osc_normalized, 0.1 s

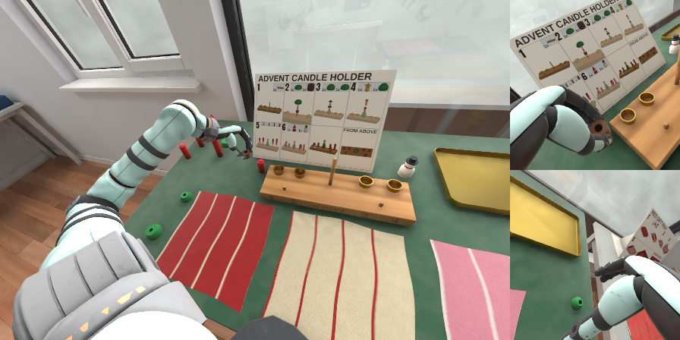R 611 -400 162, 0 0 -100, 97 -26 0, 81, tips 13 -10 103, 18 89 104, 3 90 105. L 446 403 148, 6 -42 -91, -99 -15 0, 17, tips 13 -24 105, 17 -53 105, 3 -54 105. Base. Head 42 36. Camera 182 59 511, 44 54 -72, 65 -74 -16

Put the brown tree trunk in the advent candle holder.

[0.000, 0.000, 0.000, 0.000, 0.000, 0.000, -1.00, 0.000, 0.000, 0.000, 0.000, 0.000, 0.000, 0.000, 0.000, 0.000, 0.048, -0.100, 0.039, -0.001, 0.000, -0.037, 0.94, 0.000, 0.000, 0.000, 0.000, 0.000, 0.000, 0.000, 0.000, 0.000, 0.000, 0.000, 0.000, 0.000, 0.000]
